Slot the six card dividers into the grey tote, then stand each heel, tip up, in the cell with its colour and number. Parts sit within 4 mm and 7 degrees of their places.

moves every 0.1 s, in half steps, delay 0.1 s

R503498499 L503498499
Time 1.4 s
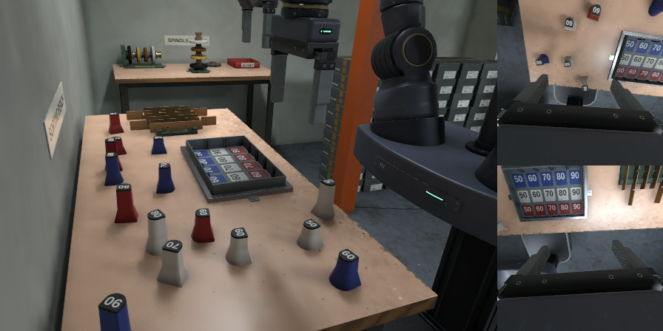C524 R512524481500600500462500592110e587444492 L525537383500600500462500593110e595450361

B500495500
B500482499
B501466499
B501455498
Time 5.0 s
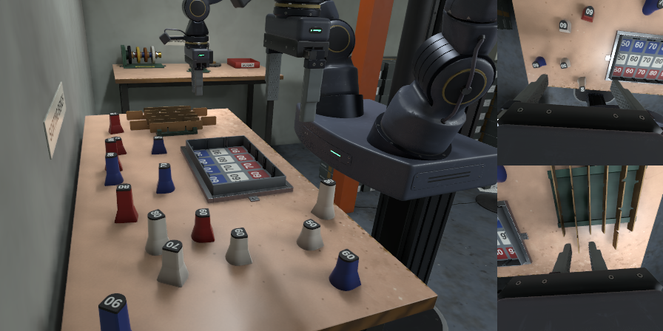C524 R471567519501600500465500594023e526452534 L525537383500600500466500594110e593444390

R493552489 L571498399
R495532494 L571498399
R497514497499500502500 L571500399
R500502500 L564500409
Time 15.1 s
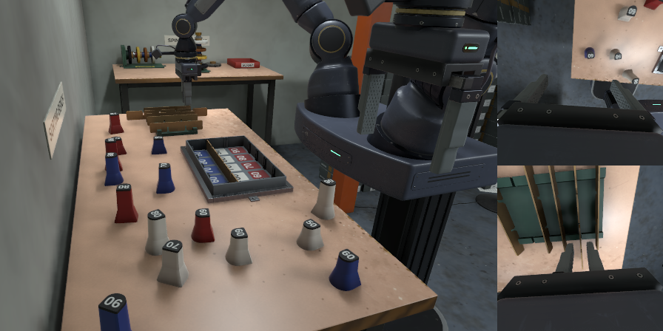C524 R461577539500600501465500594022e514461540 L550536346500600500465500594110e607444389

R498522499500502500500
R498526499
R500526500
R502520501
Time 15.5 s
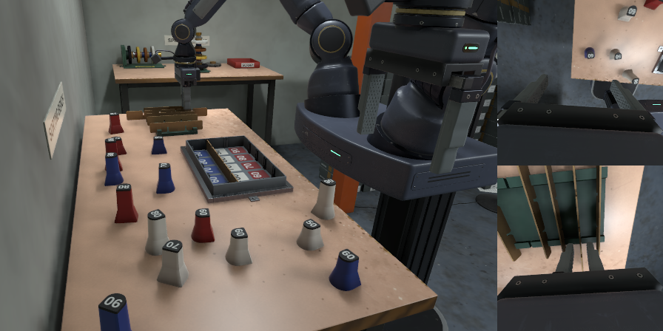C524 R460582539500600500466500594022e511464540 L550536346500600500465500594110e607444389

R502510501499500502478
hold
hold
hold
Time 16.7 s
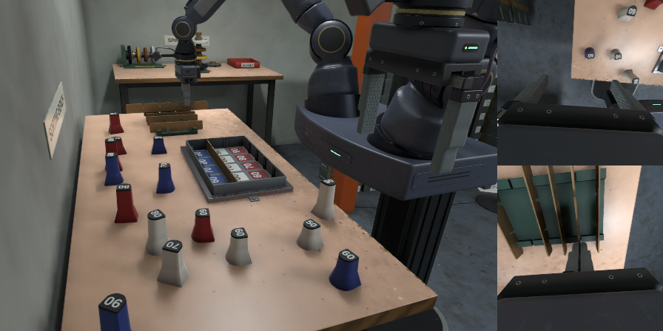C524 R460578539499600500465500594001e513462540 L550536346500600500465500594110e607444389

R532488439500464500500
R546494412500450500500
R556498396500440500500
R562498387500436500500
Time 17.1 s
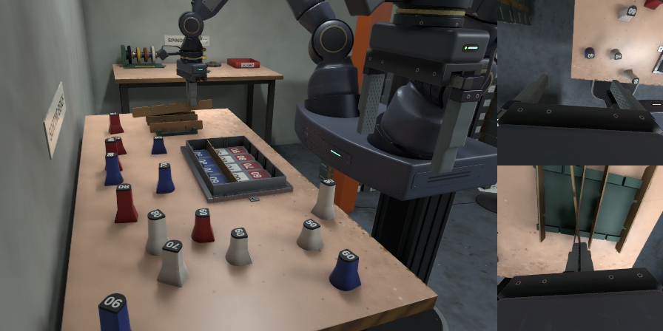C524 R468575524499600500439499579001e518458537 L550536346500600500465500594110e607444389

R560500389501436498500
R559500391501436498500
R560500387498434499500
R562498387498434499500
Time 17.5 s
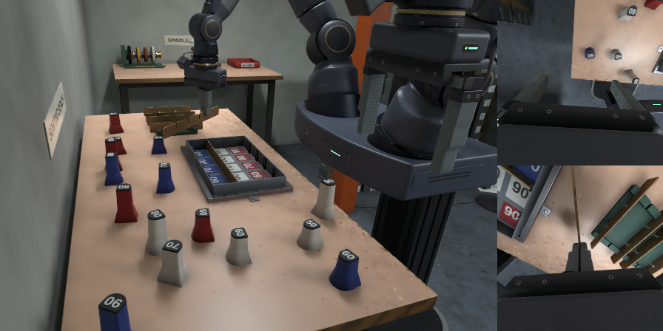C524 R481575500500600501409500541001e519455531 L550536346500600500465500594110e607444389

R562498387498434499500
R559498391498436499500
R558502395498438499500
R553506405500444500500e472516449
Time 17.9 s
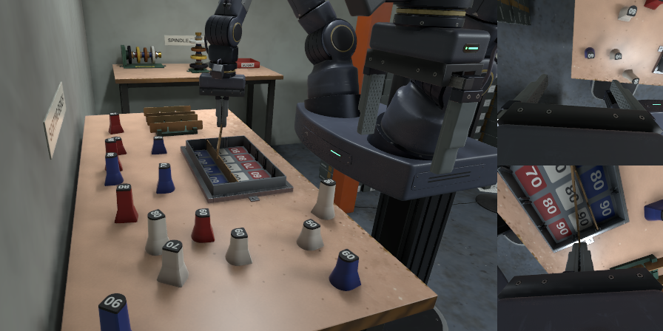C524 R494575476500600500400500492001e516455521 L550536346500600500465500594110e607444389

R539506428500458500500
R524504455498476499500
R510502480498488499500
R504500495
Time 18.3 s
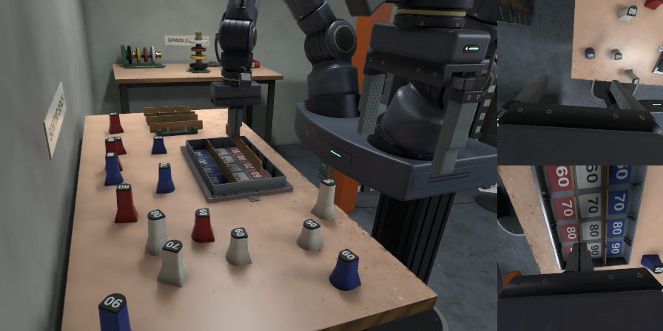C524 R502577462500600500406500466001e511458512 L550537346500600500465500594110e607445389

hold
hold
R500504500500502500500
R500508500
R500514500
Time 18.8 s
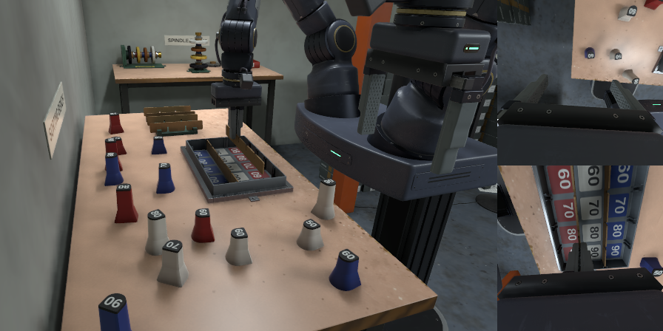C524 R502577462500600500406500466001e510458511 L550536346500600500465500594110e607445389

R501518503
R501524503
R501526503
R502528501
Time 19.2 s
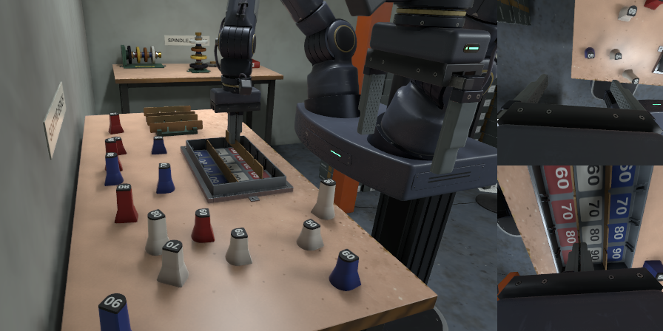C524 R501581462501600499406500466002e509460509 L550536346500600500465500594110e607444389

R502524501
R502518501
R500510500
R500506500
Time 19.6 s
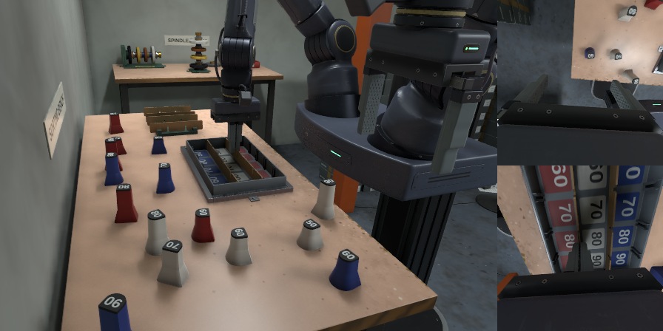C524 R502586462500600500406500466002e506462505 L550536346500600500465500594110e607444389

hold
hold
R502504501496500499521
hold
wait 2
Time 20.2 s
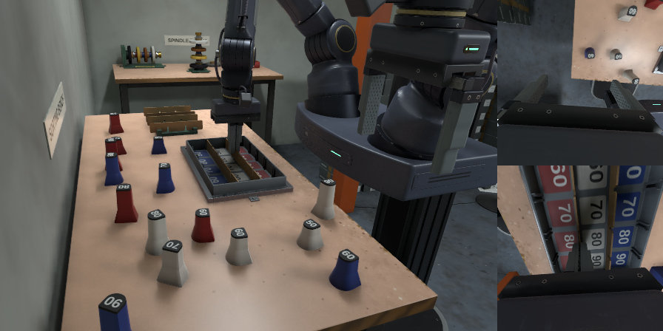C524 R502586462500600501406500466001e506462504 L550537346500600500465500594110e607444389

hold
R501500503
hold
hold
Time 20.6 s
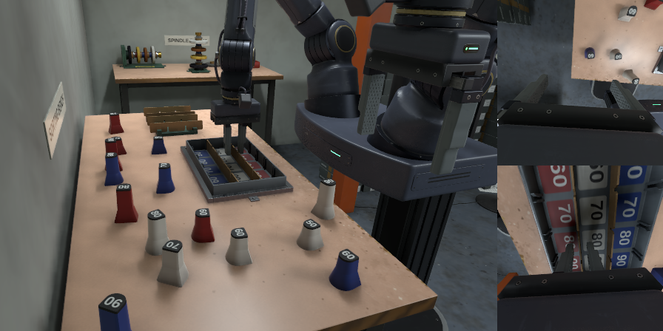C524 R502587462500600500406500466022e506463505 L550537346500600500465500594110e607445389

R500494500
R502486501
R501472503
R501458503500502500500
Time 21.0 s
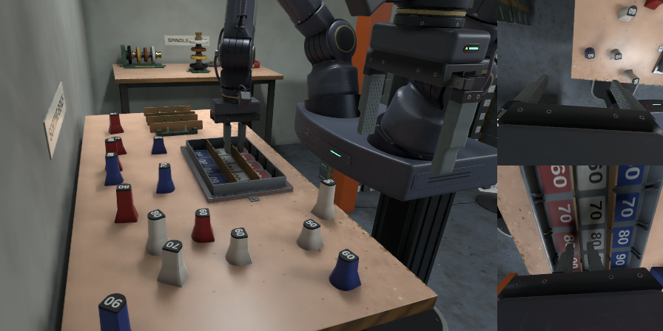C524 R502586461500600500406500466022e506462506 L550537346500600500465500594110e607445389

R493460508500510500500
R481476521500520500500
R463490539500538500500
R447496555500558500500
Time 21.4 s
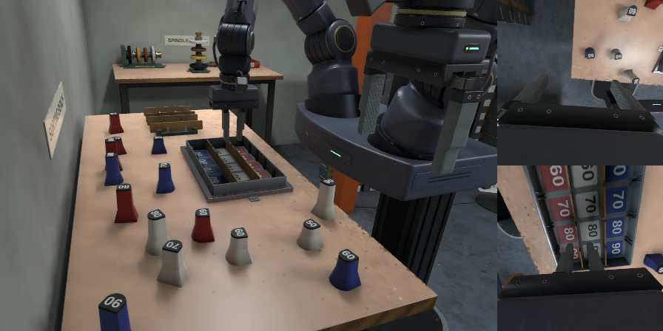C524 R500578464500600500404500473022e510458511 L550537346500600500465500594110e607445389

R435498568500572500500
R429498574500578500500
R426498577500580500500
R428498576502578501500
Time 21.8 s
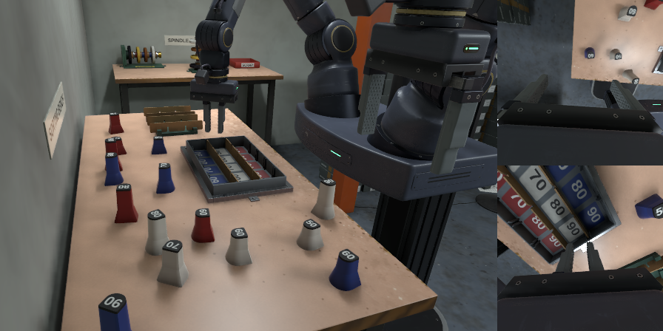C524 R484578479501600500405501530022e511458520 L550536346500600500465500594110e607445389

R426498577502580501500
R429498574501578503500
R434498570499574502500
R440498563500566500500
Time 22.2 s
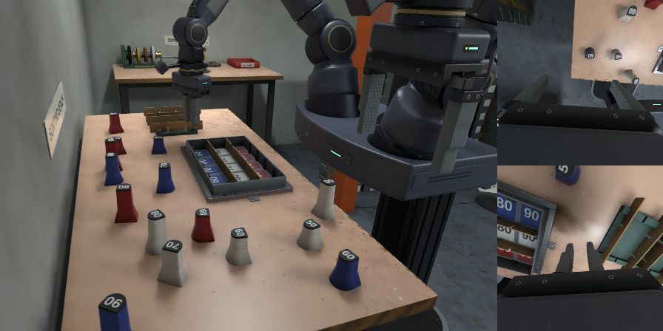C524 R468578495500600500438500579022e510460524 L550536346500600500465500594110e607445389

R457498545500546500500
R475498526501528503500
R492498512502512501500
hold
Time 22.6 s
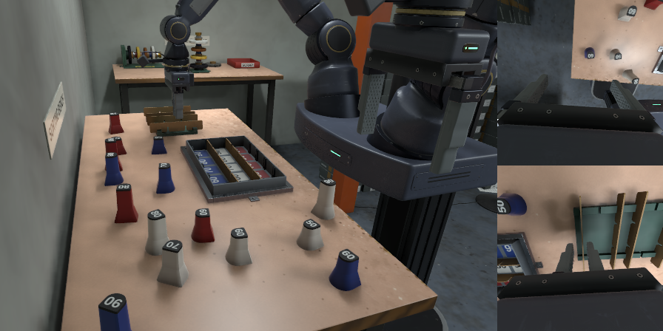C524 R460578503500600500464500593022e508461525 L550536346500600500465500594110e607445389

R499500502500500500500
hold
hold
R504508501
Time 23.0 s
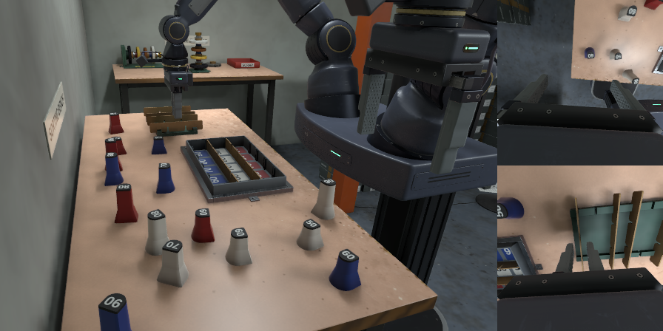C524 R459578504500600500466500594022e508462525 L550536346500600500465500594110e607445389

R506518502499500502500
R506526502
R504526501
R502522501
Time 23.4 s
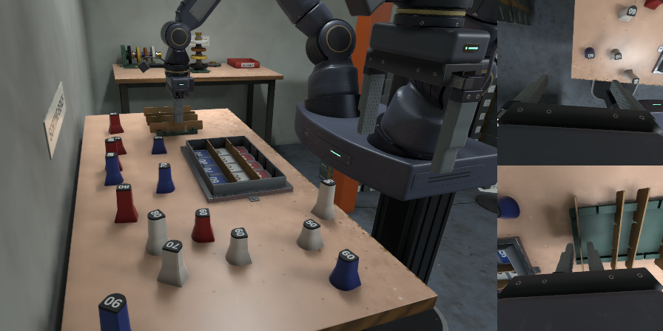C524 R460583504499600500466500594022e506464524 L550536346500600500465500594110e607445389

R502514501500500500478
hold
hold
hold
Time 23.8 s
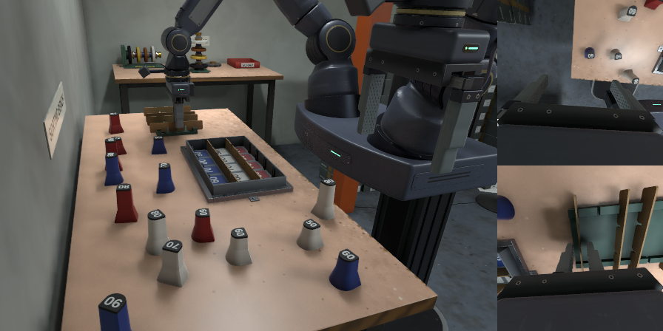C524 R460585504500600500466500594022e505465524 L550536346500600500465500594110e607444389

hold
hold
hold
R502490501
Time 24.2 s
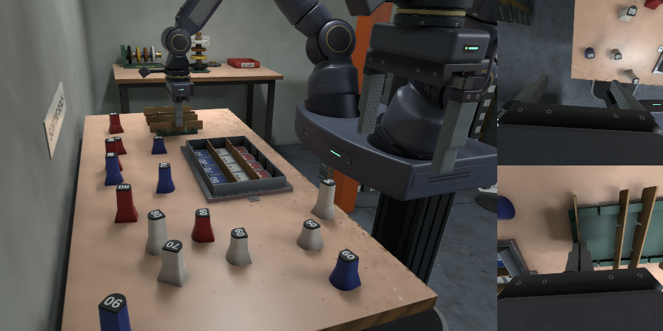C524 R460585504500600500466500594001e505465524 L550536346500600500465500594110e607445389

R502480501
R503464499
R506454495
R515462478
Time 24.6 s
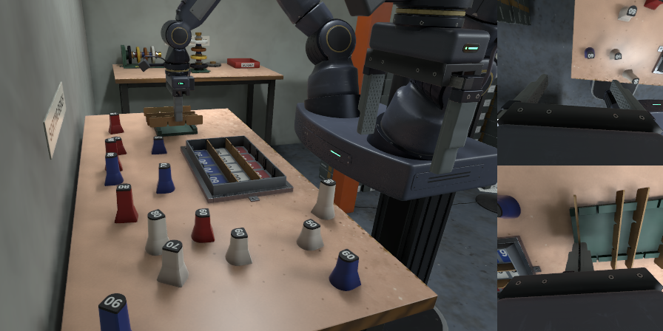C524 R460578503499600500466500594001e509461525 L550536346500600500465500594110e607444389

R530482457
R546494426
R561498406
R568498396
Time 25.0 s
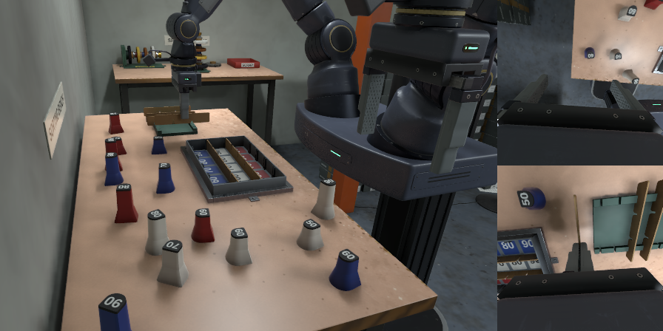C524 R467576492499600500466500594001e511458521 L550536346500600500465500594110e607445389

R569498392
R568498396
R568500396e508498442
R569500394
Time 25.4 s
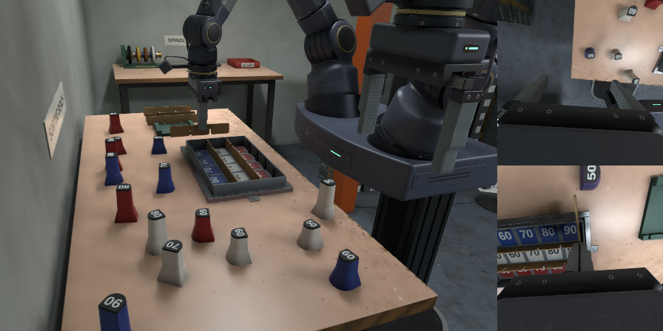C524 R482575469499600501466499594001e514456508 L550537346500600500465500594110e607444389

R569498392
R569498392
R568500397
R564504403
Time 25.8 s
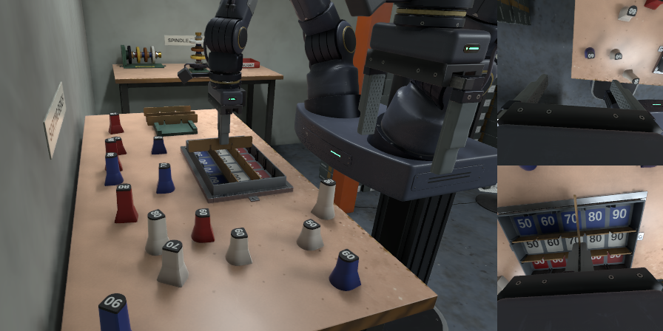C524 R497576445499600501466499594001e517456493 L550537346500600500465500594110e607445389

R553506416
R536506444
R522504471
R509500490
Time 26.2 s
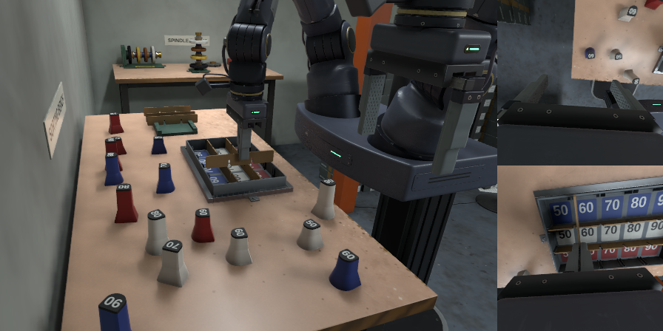C524 R507577430499600501466499594001e522458479 L550537346500600500465500594110e607445389

hold
hold
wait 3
R499500504
hold
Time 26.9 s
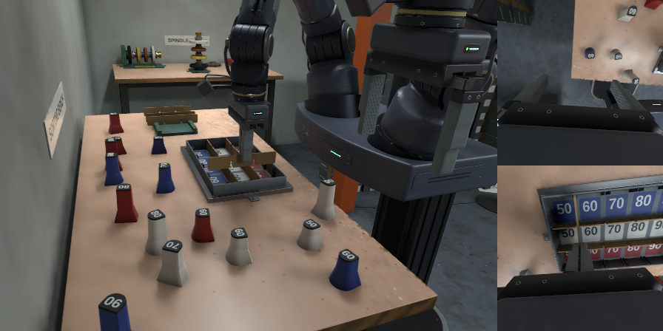C524 R508577429500600500466500594001e522459478 L550537346500600500465500594110e607445389

R499498504
hold
hold
R502504501
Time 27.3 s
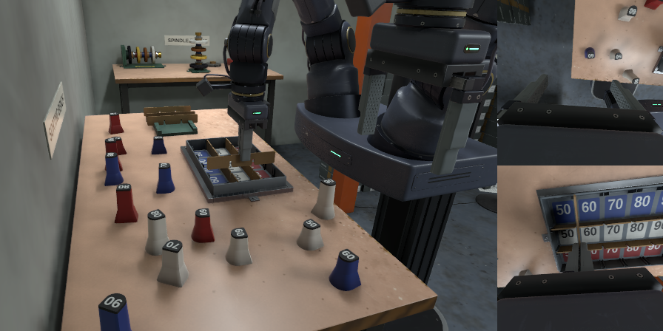C524 R508577429500600500466500594001e522459478 L550537346500600500465500594110e607445389

R503508497
R501514498
R500518500
R501522503
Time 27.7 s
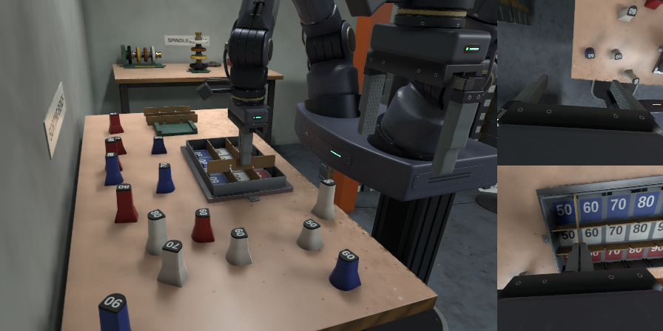C524 R508579429500600500466500594002e521460477 L550537346500600500465500594110e607445389

R501526503501498498500
R501526503
R501526503
R501520503
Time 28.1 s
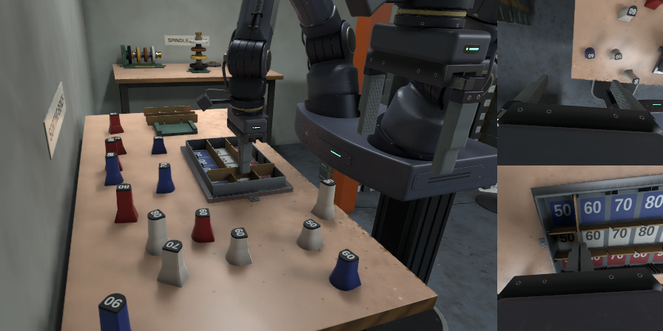C524 R508584428500600501465500594001e520462474 L550537346500600500465500594110e607445389

R499514502
hold
hold
hold
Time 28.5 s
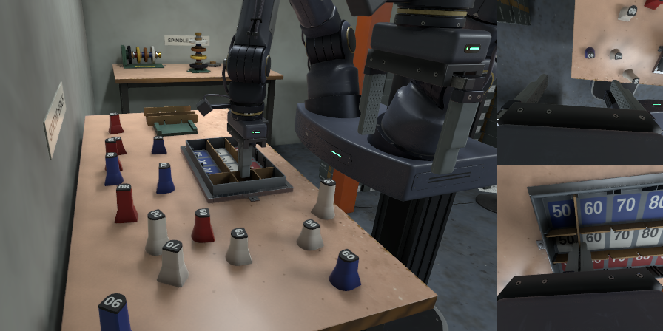C524 R508586428500600501465500594001e519464472 L550537346500600500465500594110e607445389

R499504502500500500521
hold
hold
hold
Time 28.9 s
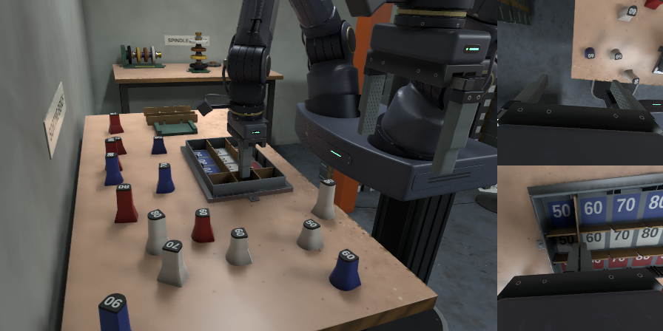C524 R508586428500600501465500594004e519464472 L550537346500600500465500594110e607445389

R501502503
hold
R501492503
R501484503
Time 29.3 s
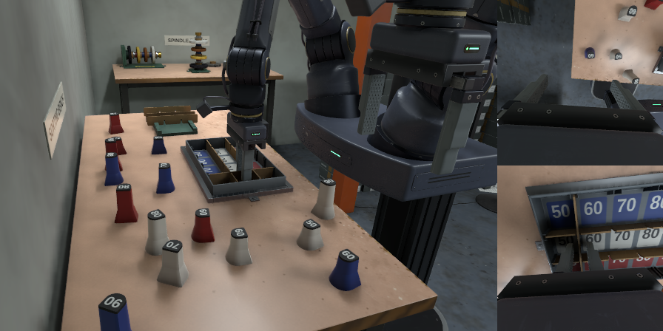C524 R508587429500600501465500594022e519464472 L550537346500600500465500594110e607445389

R501472503
R501458503
R495460511
R485476527
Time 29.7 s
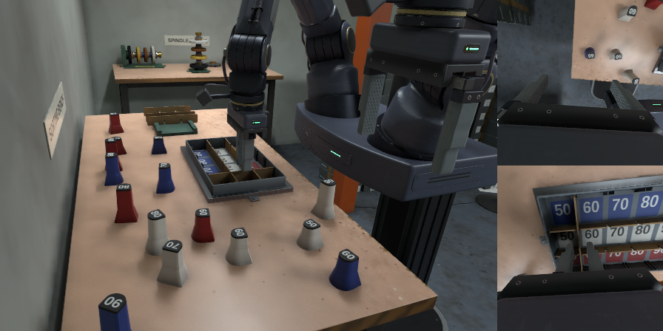C524 R508580429500600500465500594022e520461475 L550537346500600500465500594110e607445389

R471490552
R457496577
R447498595
R443500602
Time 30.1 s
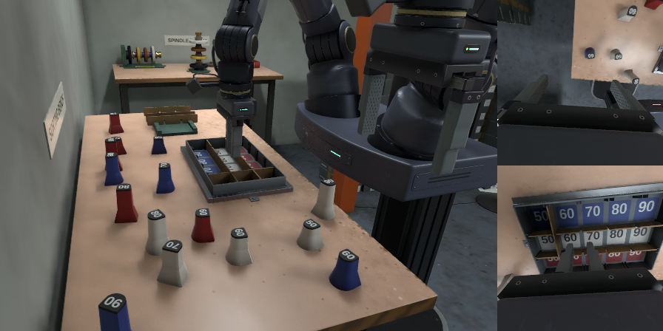C524 R500578441500600500465500594022e518458484 L550537346500600500465500594110e607445389

R442498605
R442498605
R443498604499500502500
R442498605
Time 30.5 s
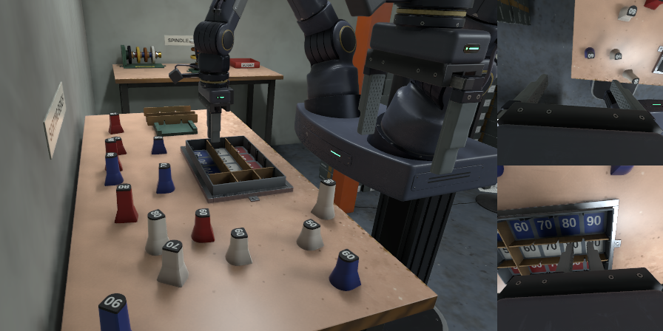C524 R485578467500600500465500594022e513456504 L550537346500600500465500594110e607445389

R443498604
R441498603
R440498605
R443498602e490514560
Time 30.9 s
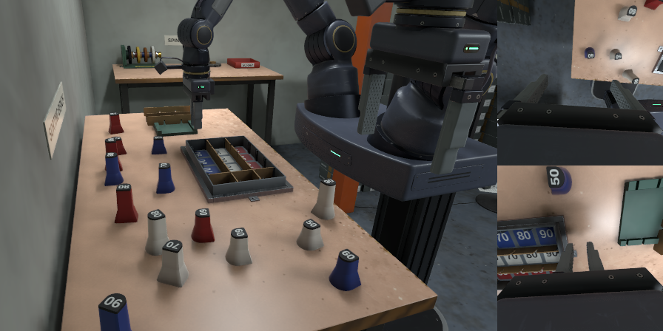C524 R474578486500600500465500594022e512457515 L550536346500600500465500594110e607445389

R443498604
R443498604
R445498596
R452498586
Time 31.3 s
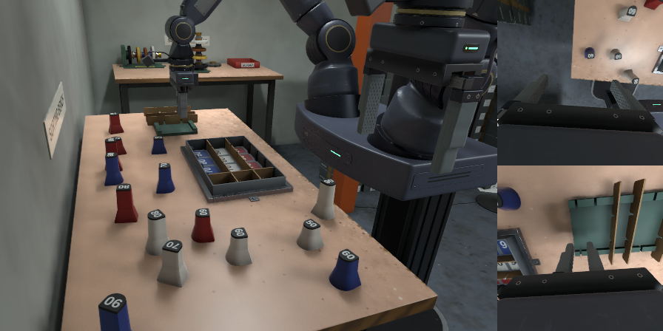C524 R461578508500600500465500594022e510460527 L550536346500600500465500594110e607444389

R466498561
R480498536
R493498517
hold
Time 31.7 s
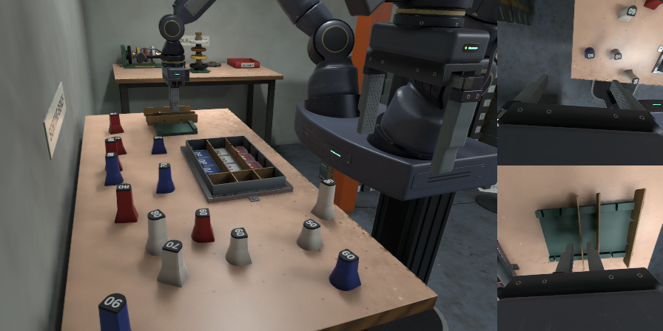C524 R454578520500600500465500594022e508464533 L550536346500600500465500594110e607444389

hold
hold
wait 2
R503500497
hold
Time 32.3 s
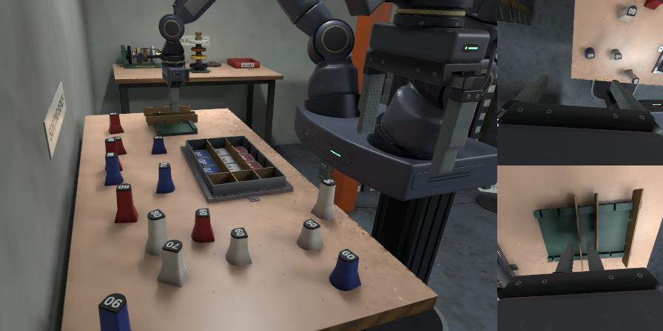C524 R454578520500600500465500594022e508464533 L550536346500600500465500594110e607444389

hold
hold
R501508503500502500500
R499518502
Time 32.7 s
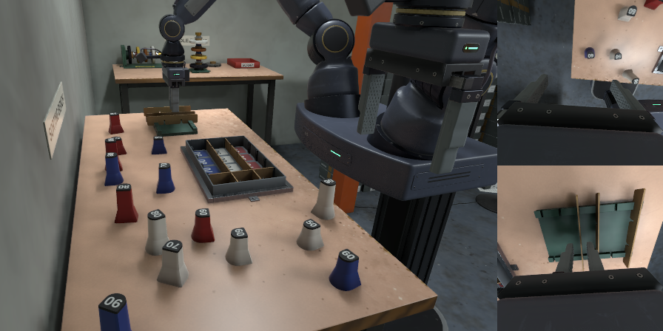C524 R454578519500600500465500594022e508464533 L550536346500600500465500594110e607444389

R499526502
R501528503
R501520503
R502512501500500500478
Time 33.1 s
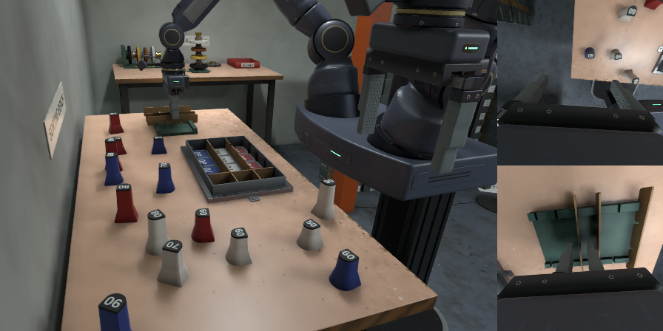C524 R454584520500600500466500594022e505466532 L550536346500600500465500594110e607444389

R500506500
hold
hold
hold
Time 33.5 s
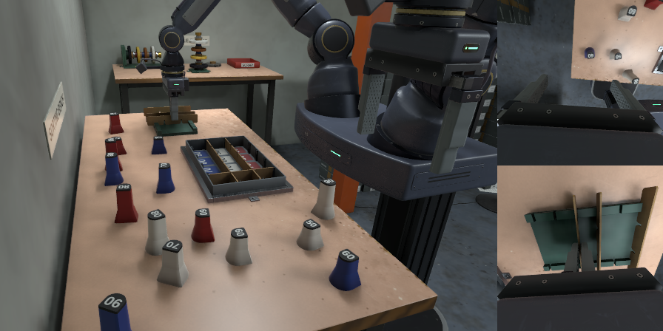C524 R454585520500600500466500594002e504467532 L550536346500600500465500594110e607444389

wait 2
R502494501
R502488501
R503478499
R504468495
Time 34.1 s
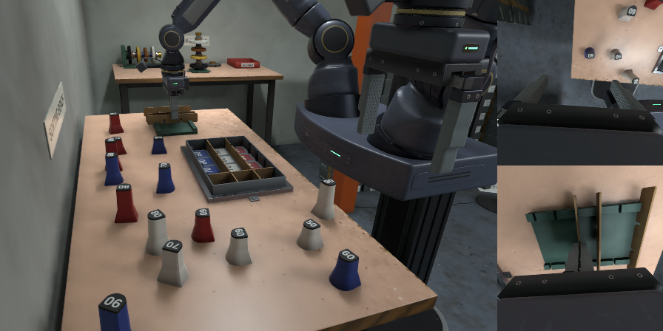C524 R454584520500600500466500594002e505467532 L550536346500600500465500594110e607444389

R514468481
R524474463
R540484439
R553492416
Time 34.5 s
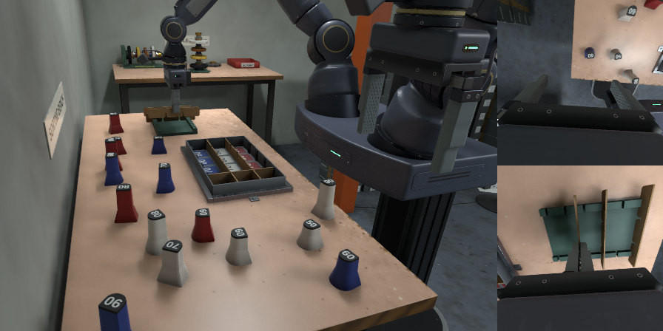C524 R456578516500600500466500594002e509463531 L550536346500600500465500594110e607444389

R561498404
R563500398
R565498399
R566498397
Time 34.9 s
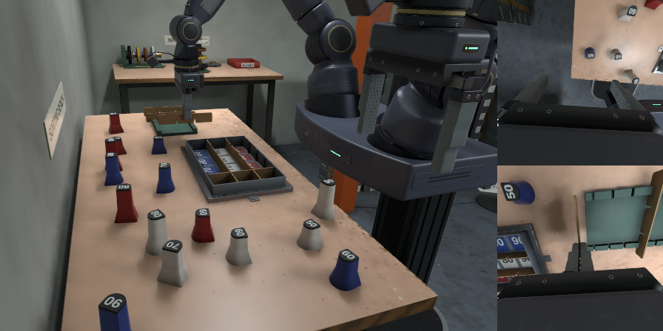C524 R469577496500600500466500594002e512458522 L550536346500600500465500594110e607444389

R564500396
R563500398
R565498399
R565498399
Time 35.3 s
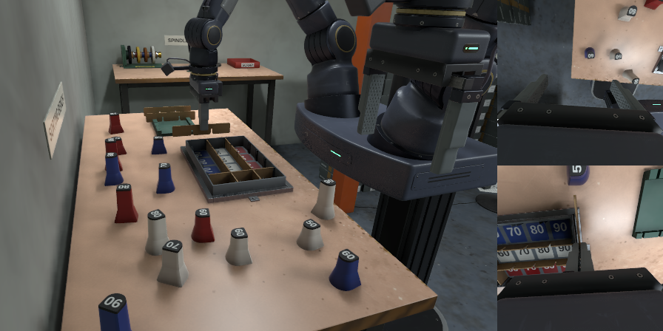C524 R483577474500600501466499594002e514456509 L550537346500600500465500594110e607444389

R565500399e510502436
R563500400
R555498412
R545498428
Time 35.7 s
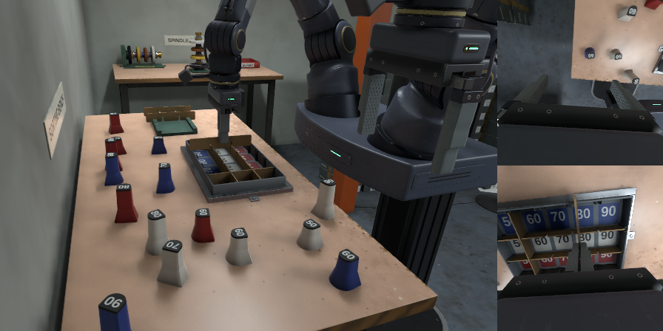C524 R496577452500600501466499594002e517456494 L550537346500600500465500594110e607444389

R531498453
R515500478
R507500492
hold
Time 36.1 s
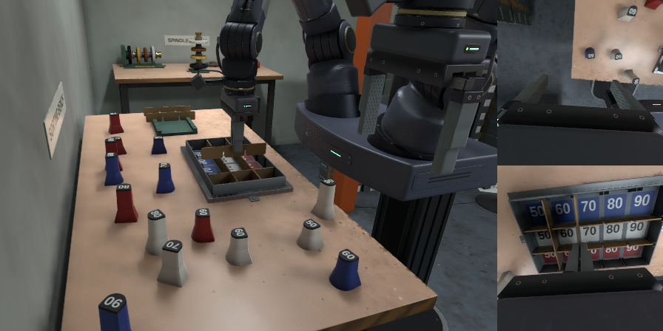C524 R503577441500600500466500594002e519457486 L550537346500600500465500594110e607444389

hold
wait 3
R499498504
R498498506
hold
